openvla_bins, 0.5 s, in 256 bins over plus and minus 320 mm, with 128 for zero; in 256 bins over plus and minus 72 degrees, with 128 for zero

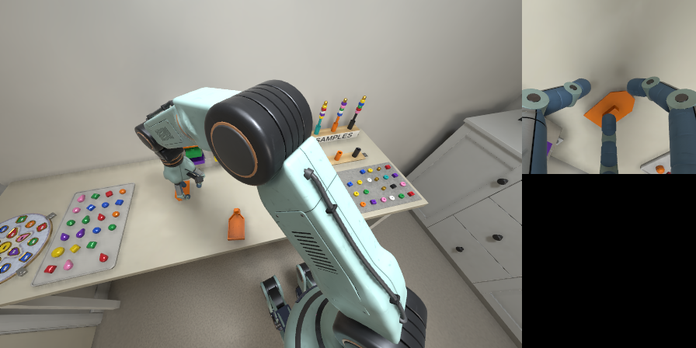R -259 52 645, 0 62 79, -88 37 -29, 46, tips 0 -31 147, 27 15 146, -27 15 146. Base. Camera 612, 0 -61 -79

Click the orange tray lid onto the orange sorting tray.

108 126 138 128 114 111 83 128 128 128 128 128 128 128 128 128 128 128 128
